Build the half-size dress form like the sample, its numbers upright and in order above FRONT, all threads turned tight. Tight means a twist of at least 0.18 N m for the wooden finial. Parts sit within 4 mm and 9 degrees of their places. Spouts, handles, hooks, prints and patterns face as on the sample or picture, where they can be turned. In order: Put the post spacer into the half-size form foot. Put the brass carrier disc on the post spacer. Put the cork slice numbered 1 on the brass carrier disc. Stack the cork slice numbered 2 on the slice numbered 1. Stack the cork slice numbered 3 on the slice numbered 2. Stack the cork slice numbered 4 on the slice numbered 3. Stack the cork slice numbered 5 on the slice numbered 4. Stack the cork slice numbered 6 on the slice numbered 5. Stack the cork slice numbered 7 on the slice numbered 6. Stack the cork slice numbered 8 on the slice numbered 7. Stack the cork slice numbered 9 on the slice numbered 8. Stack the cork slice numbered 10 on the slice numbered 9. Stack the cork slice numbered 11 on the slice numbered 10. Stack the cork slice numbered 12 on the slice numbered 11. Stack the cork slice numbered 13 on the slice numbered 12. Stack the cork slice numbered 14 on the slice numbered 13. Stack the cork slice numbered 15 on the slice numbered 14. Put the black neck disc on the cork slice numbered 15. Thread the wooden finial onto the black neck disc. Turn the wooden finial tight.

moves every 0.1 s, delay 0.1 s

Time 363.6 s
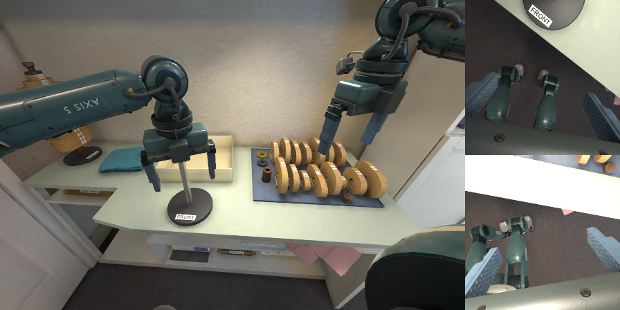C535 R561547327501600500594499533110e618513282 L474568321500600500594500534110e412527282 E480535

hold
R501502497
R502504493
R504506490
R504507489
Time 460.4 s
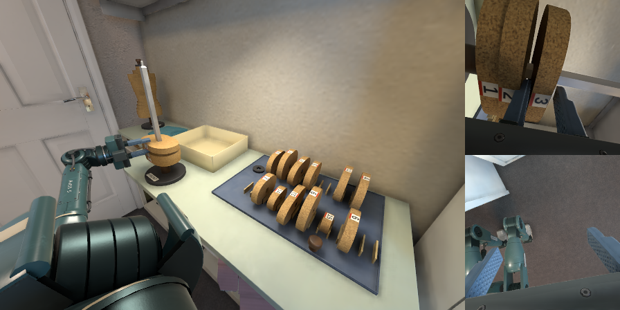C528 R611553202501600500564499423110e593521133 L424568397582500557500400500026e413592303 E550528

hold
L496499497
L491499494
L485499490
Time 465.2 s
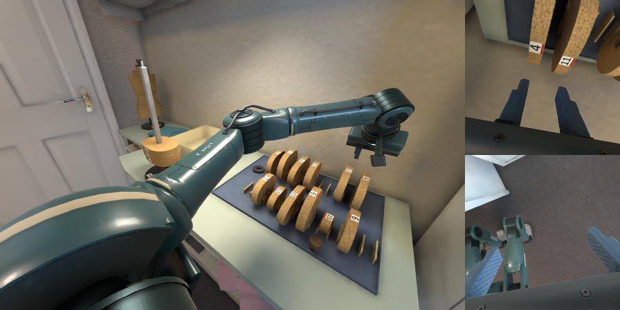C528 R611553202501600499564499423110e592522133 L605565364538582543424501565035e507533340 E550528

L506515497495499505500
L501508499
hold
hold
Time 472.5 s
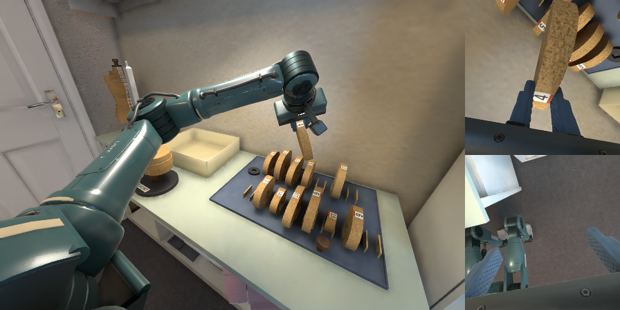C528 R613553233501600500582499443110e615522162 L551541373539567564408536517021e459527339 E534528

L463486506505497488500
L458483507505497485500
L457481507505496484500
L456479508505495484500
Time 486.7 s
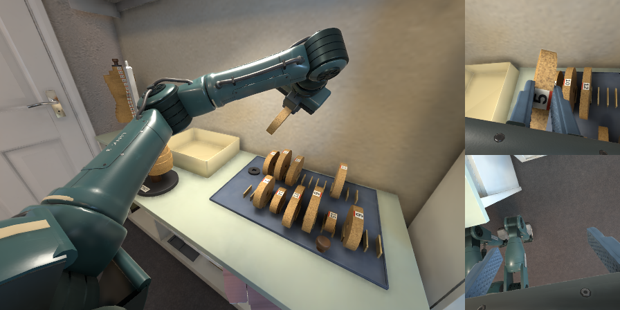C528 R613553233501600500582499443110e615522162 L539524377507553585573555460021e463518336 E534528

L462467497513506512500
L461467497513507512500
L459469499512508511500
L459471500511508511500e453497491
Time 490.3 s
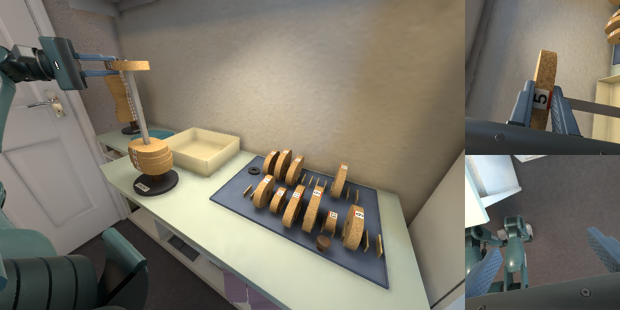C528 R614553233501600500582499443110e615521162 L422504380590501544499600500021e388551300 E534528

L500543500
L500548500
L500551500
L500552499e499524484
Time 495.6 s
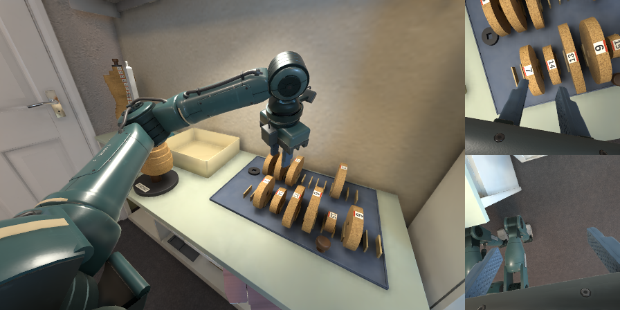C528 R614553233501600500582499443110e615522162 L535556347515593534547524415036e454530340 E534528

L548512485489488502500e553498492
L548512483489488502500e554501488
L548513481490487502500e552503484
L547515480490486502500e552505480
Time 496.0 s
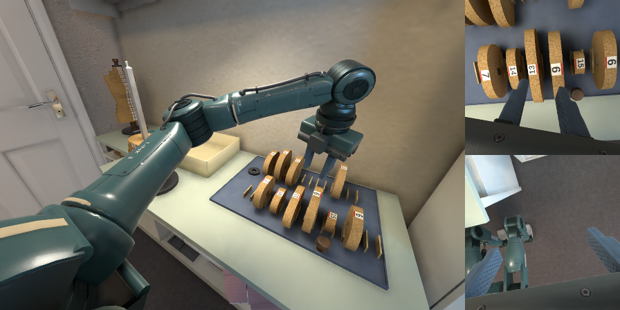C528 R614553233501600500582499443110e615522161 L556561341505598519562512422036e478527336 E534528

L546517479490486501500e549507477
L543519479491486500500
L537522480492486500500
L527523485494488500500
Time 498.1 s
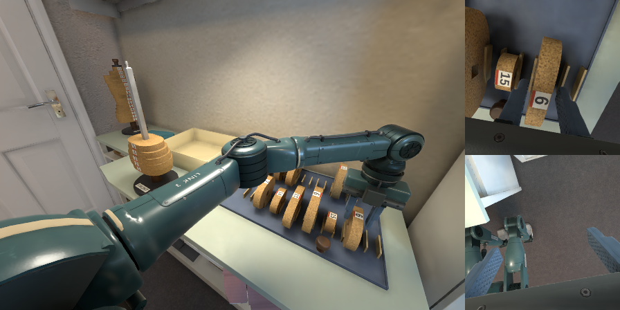C528 R614553233501600500582499443110e615522161 L582589328500600500584500445036e507542322 E534528

hold
hold
L500499499
L500493500
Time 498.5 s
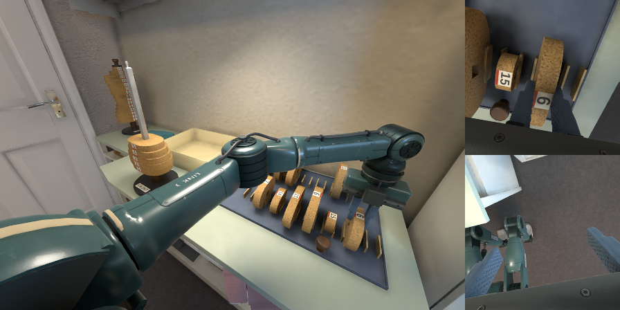C528 R614553233501600500582499443110e615522161 L582589328500600500584500445021e507542322 E534528

L499484500e498488500
L497471501500499499500
L493460503501498497500
L484456506502495493500
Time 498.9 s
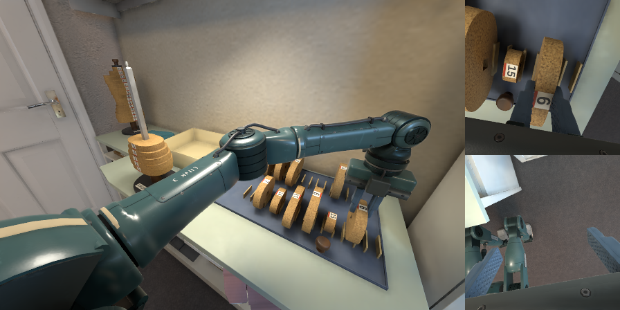C528 R614554233501600500582499443110e615522161 L580577328502600501585498447021e505536323 E534528

L476457509502492490500
L470460513502490488500
L467463514503490487500e451488522
L464465515503490486500e447491520
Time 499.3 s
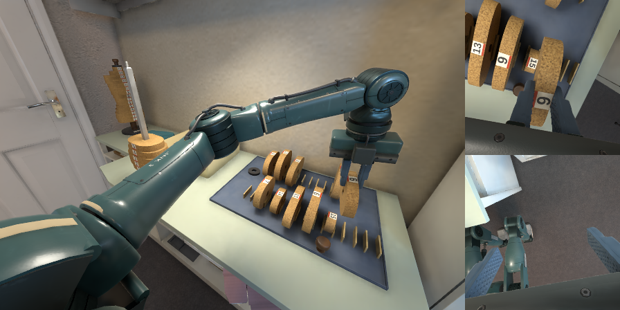C528 R613553233500600500582499443110e615522161 L568559333520598507590484458021e486530334 E534528

L463466515503490486500e448492515
L463468515503490486500
L462469515503490487500
L462469516503490487500
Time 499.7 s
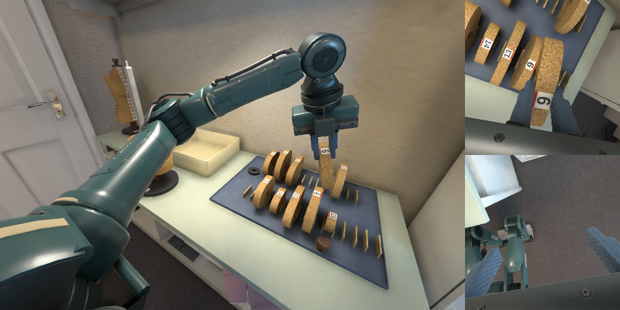C528 R614553233501600500582499443110e615522161 L553546339537592515590468469021e468528338 E534528

L461469516503490487500
L460469516503491487500
L460470516503491487500
L459471517502490487500
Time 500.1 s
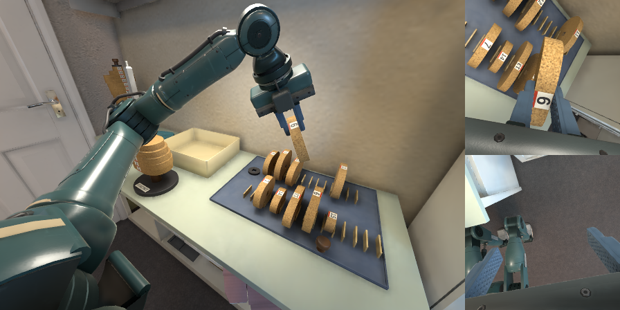C528 R614553233501600500582499443110e615522161 L536532346552582525585452480021e447528339 E534528

L458472517502490487500
L458472516503491487500e456504486
L457473516503491487500
L456474517503491487500
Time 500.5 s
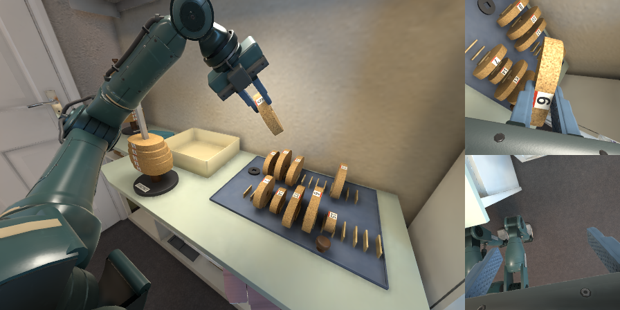C528 R614553233501600500582499443110e615522161 L517520353563569537576436490021e428531334 E534528

L455475517503491487500
L455475517503491487500
L455476517503491487500
L453477517502491487500
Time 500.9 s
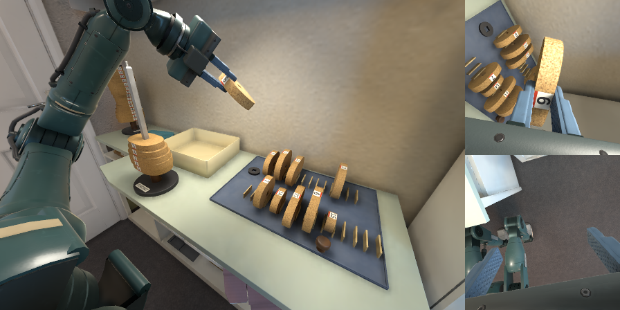C528 R614553233501600500582499443110e615522161 L497509361569553549563422496021e412535326 E534528

L453479517502491487500
L452480516503491487500
L451481516503490486500
L450483516503490486500
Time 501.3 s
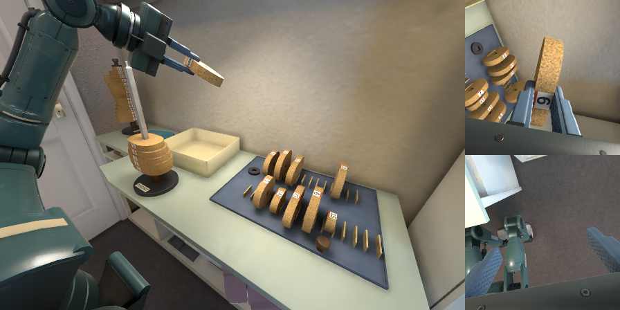C528 R614553233501600500582499443110e615522162 L472498369570535562543410501021e396540312 E534528

L451485516503491487500
L449486516503491487500
L449489516502491487500e484508476
L448492516502491486500e487509477
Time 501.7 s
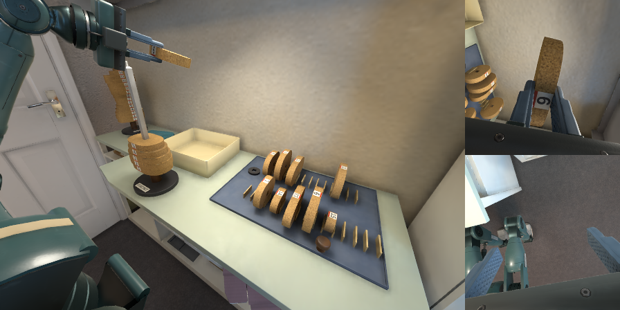C528 R614553233501600500582499443110e615522162 L453493375567520571527404502021e390543303 E534528

L448494515502491486500e489509477
Re500499500 L449497514502491487500e491509480
L453499513502491488500e493510482
L465500509502493492500
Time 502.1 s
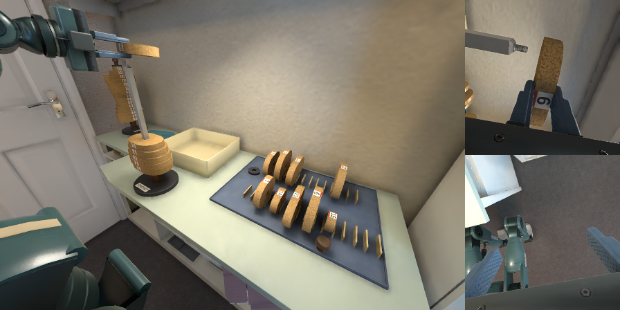C528 R614553233501600500582499443110e615522161 L428491382558503581504400501021e384548292 E534528

L478501506501496495500
L490500503
hold
hold
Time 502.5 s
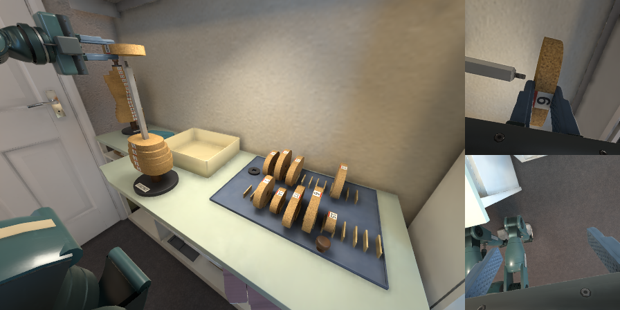C528 R614553233501600500582499443110e615522161 L421491383555500583500400500021e383549290 E534528

hold
L499504501
L497508502500499500500
L497511501
L499513500
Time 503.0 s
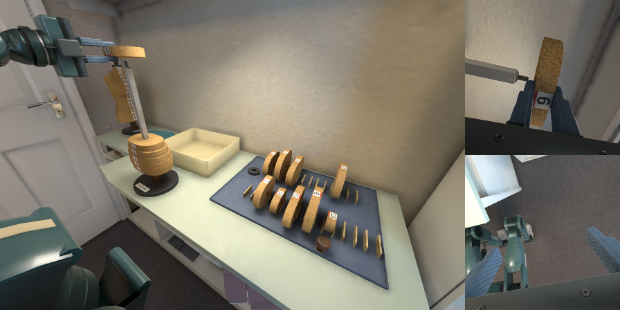C528 R614553233501600500582499443110e615522161 L421493384555500584500400500021e383550288 E534528

L500515500
L500516500
L500518500
L500523500
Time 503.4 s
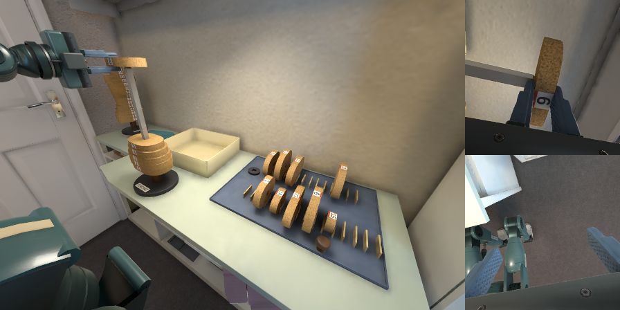C528 R614553233501600500582499443110e615522161 L421500384555500584500400500021e382552283 E534528

L500534500
L500544500
L500550500e500522481
L500550500
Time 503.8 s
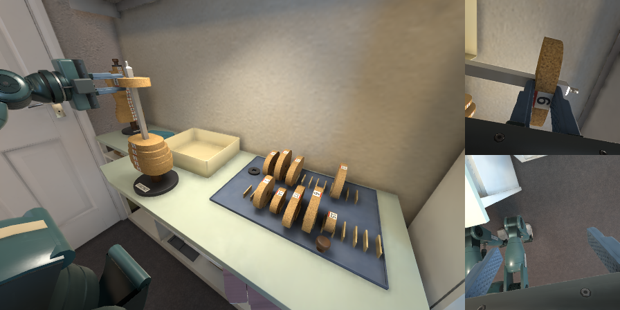C528 R614553233501600500582499443110e615522162 L421514384554500584500400500021e381556277 E534528

L501551500
L500551500
L500547500
L500540500
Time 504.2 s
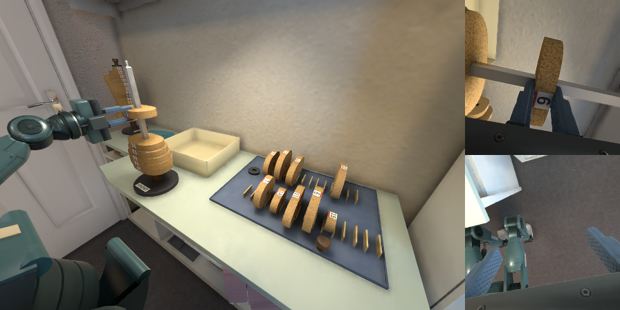C528 R614553233501600500582499443110e615521162 L421536384554500584500400500021e382566270 E534528

L501529500
L501518500
L500509500
hold
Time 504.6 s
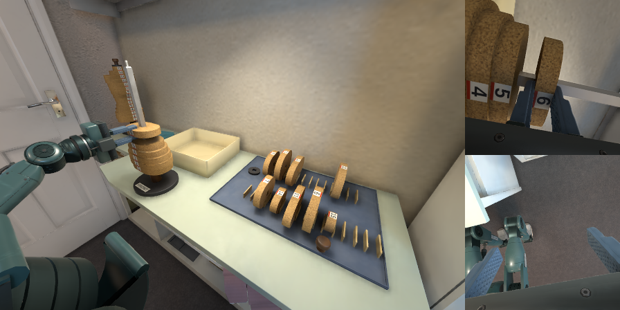C528 R614553233501600500582499443110e615521161 L421550384554500584500400500021e384574267 E534528

hold
hold
hold
L500499500501500500510
L500500500501500500505
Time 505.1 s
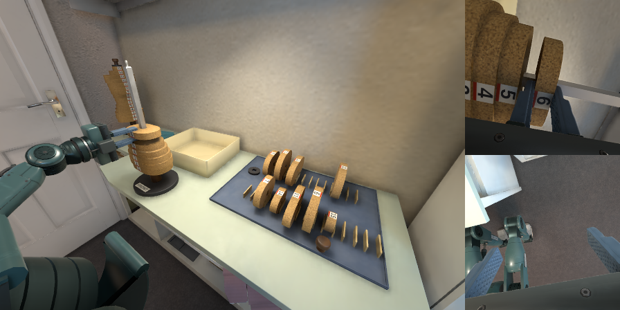C528 R614553233501600500582499443110e615521161 L421550384555500584500400500021e384574267 E534528

L500500500
hold
L500499499
L497500496
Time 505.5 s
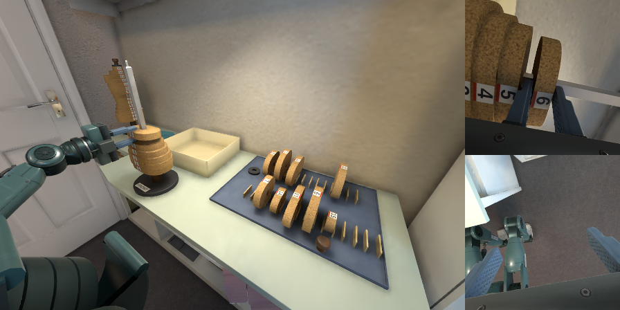C528 R614553233501600500582499443110e615521161 L421550384555500584500400499026e384574267 E534528

L494500491
L491500485
L489500481500501500500
L493498475499504503500
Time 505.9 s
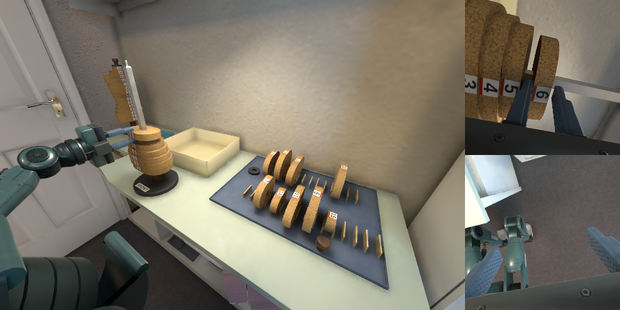C528 R614553233501600500582499443110e615521161 L418550379555500584500400499026e385576261 E534528

L501496471497507506500
L511494471497510510500
L518493473497512512510e497490496
L524493477496513513500
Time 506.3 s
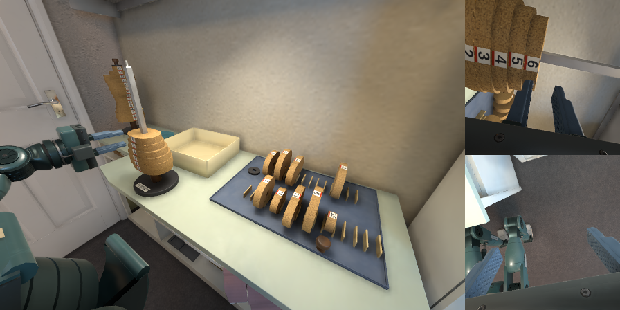C528 R614553233501600500582499443110e615521162 L419549368562507578509400502026e385574257 E534528

L528495481496513513500
L531496484497513513500
L532496485498513514500
L534497488498513514500
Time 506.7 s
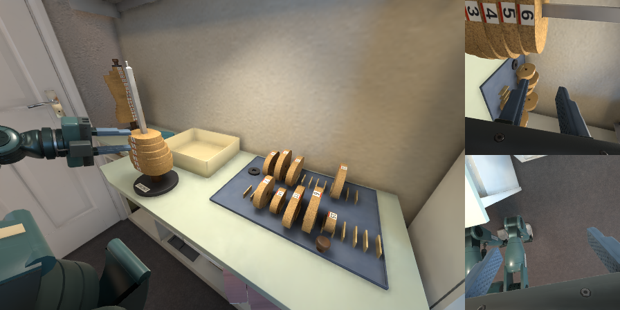C528 R614553233501600500582499443110e615522161 L432546359573527563532405503036e382566260 E534528

L536498490497512514500
L537499492497512514500
L538500493498512514500e499482532
L539501494498512514500e501484536
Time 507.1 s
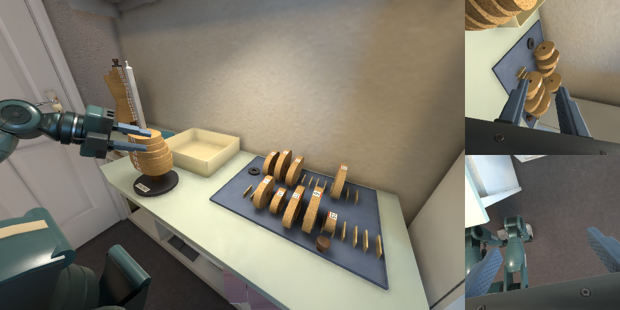C528 R614553233501600500582499443110e615522161 L446545355576543549550413500036e380558267 E534528

L540501496498512514500
L541502498498512514500
L541503499499512514500
L541505500499511514500
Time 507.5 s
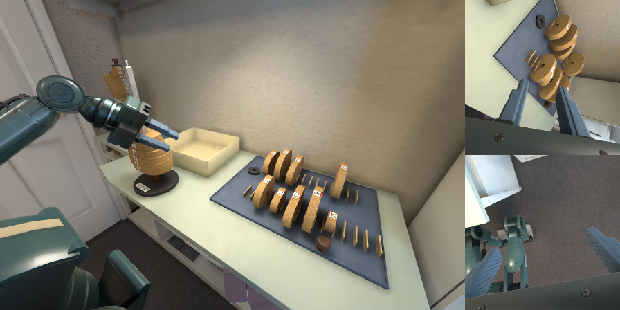C528 R614553233501600500582499443110e615521162 L464546353572561534566426492036e382550285 E534528

L543505501499511515500
L543506503499511515500
L544507504499511515500
L544508505499511515500
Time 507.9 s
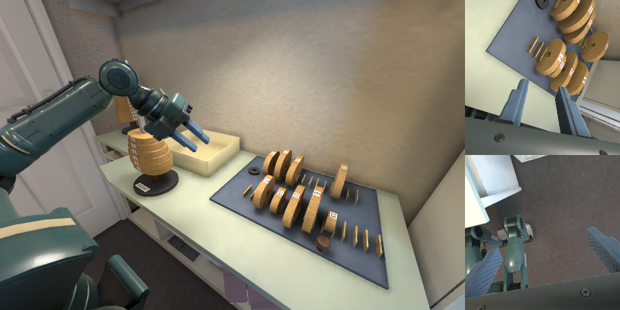C528 R614553233501600500582499443110e615521162 L485548354559578519580444479036e398542315 E534528

L543509506499510515500e548484543
L543512506499510515500e552485538
L543512507499510515500e555487533
L542516508499510516500
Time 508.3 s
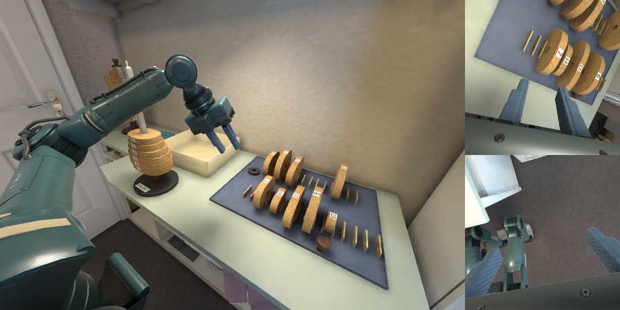C528 R614553233501600500582499443110e615522162 L504553357542590509587463467036e421536332 E534528

L540517508499510515500
L538521508499509515500
L534525508499509516500
L527530507499509515500
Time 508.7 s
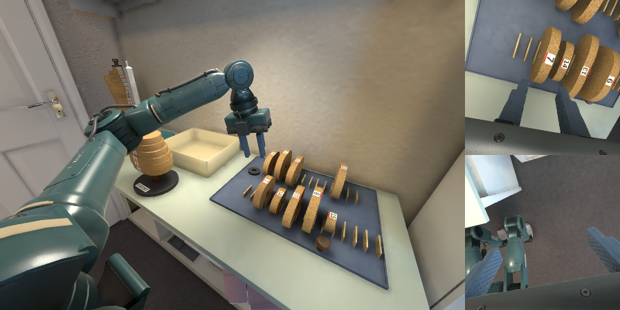C528 R613553233501600500582499443110e615522161 L521562360520598502587483454036e446533340 E534528

L520533505500508514500
L511527503500505510500
L504519501500503506500
L500510501
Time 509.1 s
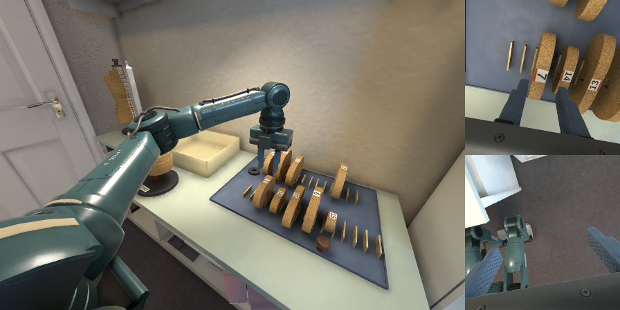C528 R613553233501600500582499443110e615522161 L529574362501600500584499446036e459536341 E534528

hold
L500500500500500500500
hold
L500501500
L499506500e498499500
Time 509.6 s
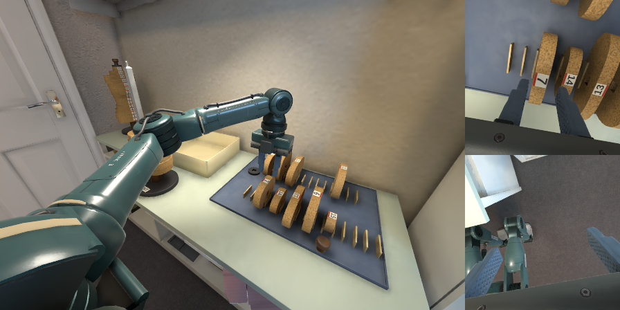C528 R614553233501600500582499443110e615522161 L529576362500600500584500445036e459536341 E534528

L499513500
L500519501
L500523501
L500521500
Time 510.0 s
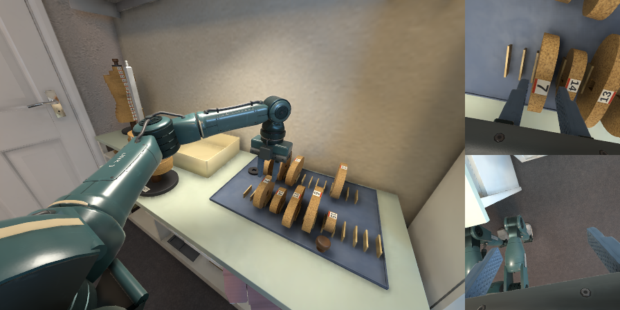C528 R614553233501600500582499443110e615521161 L529584363500600500584500445036e458539341 E534528

L500516500
L500508500
hold
hold
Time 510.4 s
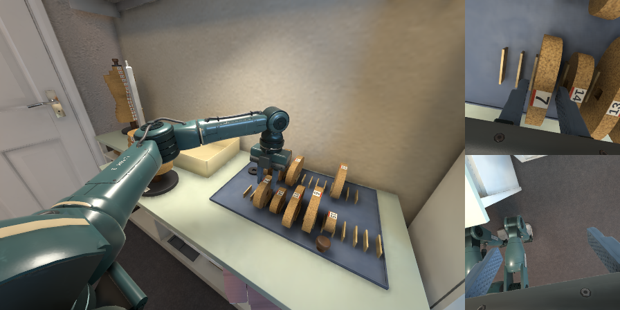C528 R614553233501600500582499443110e615521162 L529588363500600500584500445036e457541341 E534528

hold
L500500500500500500480
hold
hold
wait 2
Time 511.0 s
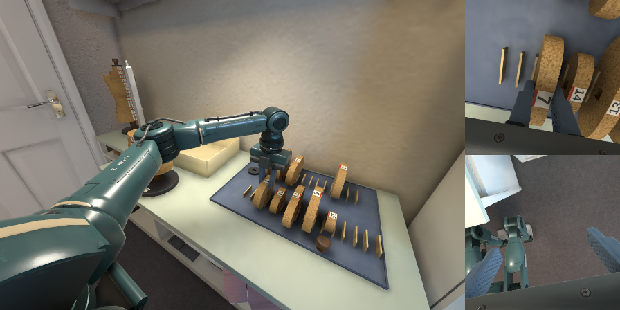C528 R614553233501600500582499443110e615521162 L529588363500600500584500445021e457541341 E534528

hold
L500496500
L500489500
L499476501500500499500
L496464501501498497500
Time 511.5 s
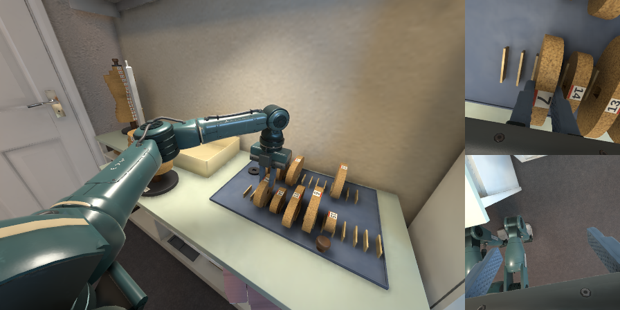C528 R614553233501600500582499443110e615521161 L529584362500600500584500445021e457539341 E534528

L490455503502495493500e484481498
L485452504503491490500e472482496
L481453506504489487500
L479458506504489486500
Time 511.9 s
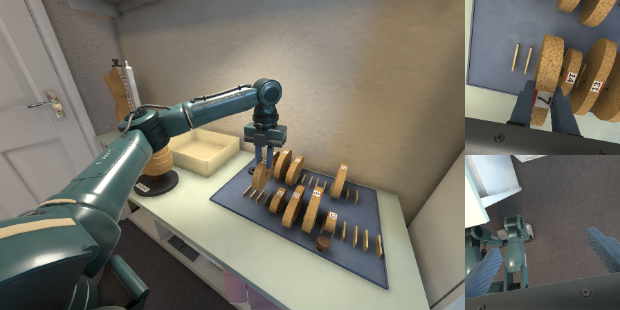C528 R614553233501600500582499443110e615522162 L524565364512599505588491454021e447532340 E534528

L478460507504489486500
L478461507503489486500
L477462506503489485500
L475464506504489485500
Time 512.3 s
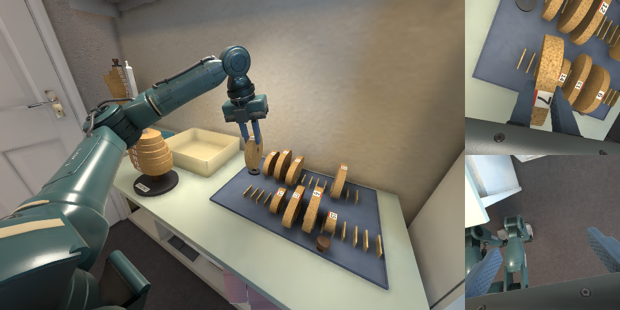C528 R614553233501600500582499443110e615522161 L515549367529595513591476466021e436531337 E534528

L475465507505489485500
L474466508504489485500e470498486
L473467507504489486500
L472468507504489485500
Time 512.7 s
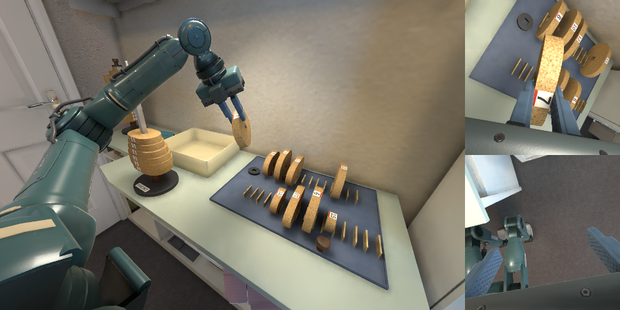C528 R614553233501600500582499443110e615522161 L502532370549583527587455481021e419531330 E534528

L471469507504490485500
L470469507504490485500
L469470507504490485500
L468472507503490485500
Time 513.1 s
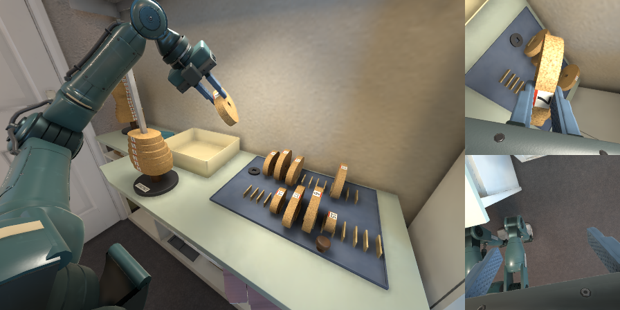C528 R614553233501600500582499443110e615522161 L489518373561568540577437491021e408534323 E534528

L467473507503490485500
L466474507504489484500
L464475507504489484500
L462476507503490485500
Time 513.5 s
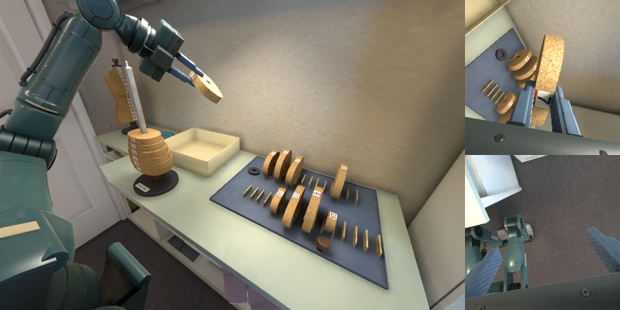C528 R614553233501600500582499443110e615522161 L474506376568550554561420498021e400538316 E534528

L461478507503490485500
L459479508503490484500
L457481507503490484500
L456484507503490485500
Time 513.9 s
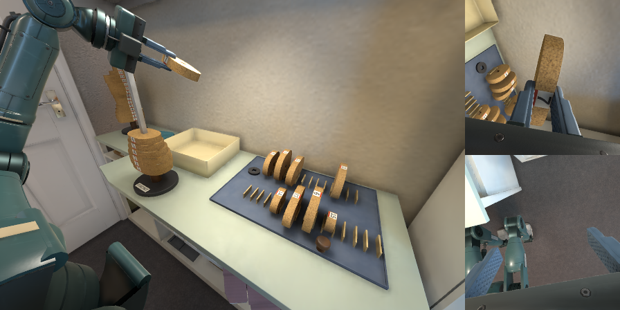C528 R614553233501600500582499443110e615522161 L456496379568531566540408502021e393542308 E534528

L454486507503490485500
L452489506503490484500e488513479
L452493506503490484500e490514480
L452496506503490485500e491515480
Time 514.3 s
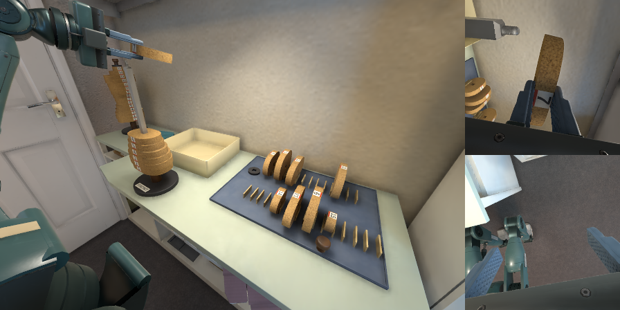C528 R614553233501600500582499443110e615521162 L435490381563512577517402502021e387547299 E534528

L461499504502492488500
L476501502501494491500
L490501502500497495500
L497500501
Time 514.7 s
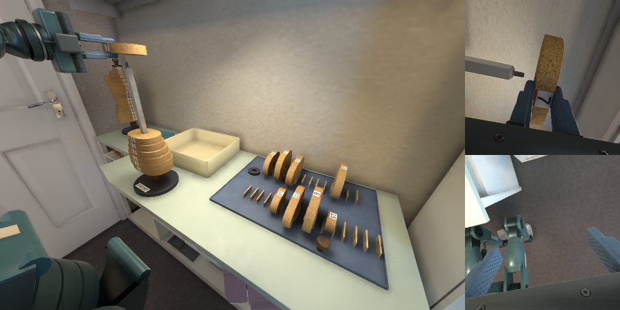C528 R614553233501600500582499443110e615522161 L421491383555500584500400500021e385551293 E534528

hold
hold
hold
L500506500
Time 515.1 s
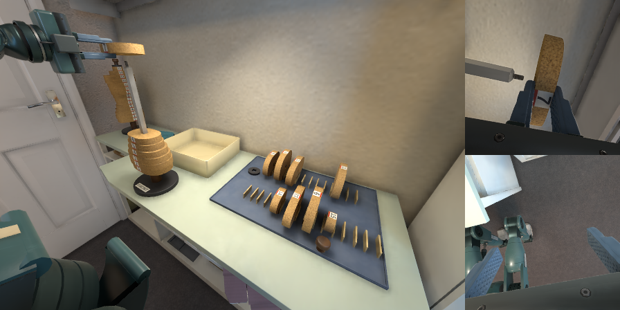C528 R614553233501600500582499443110e615522161 L420491383555500584500400500021e385551293 E534528

L500512500
L500516500
L500516500
L500516500
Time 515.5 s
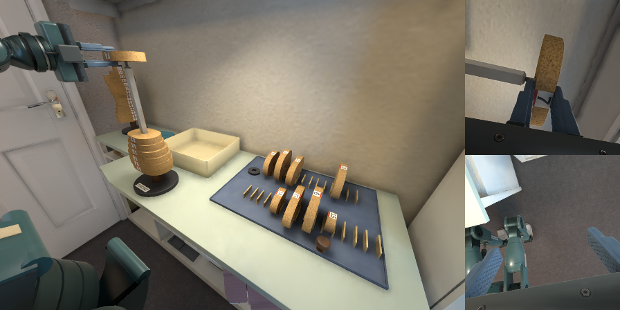C528 R614553233501600500582499443110e615522161 L420497383555500584500400500021e384554289 E534528

L500517500
L500523500
L500532500
L500543500e498520478
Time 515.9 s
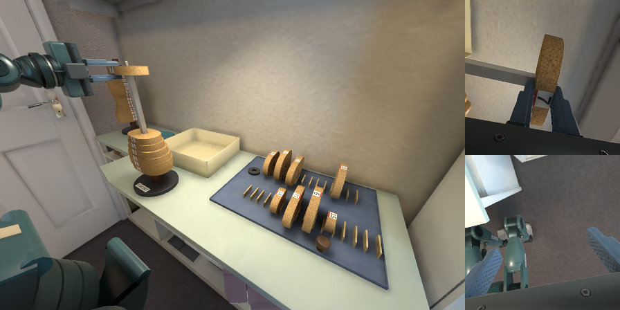C528 R614553233501600500582499443110e615522162 L420505383555500584500400500021e383556285 E534528

L500550500e500524478
L500553500e502525478
L500552500e504523481
L500549500e505523483
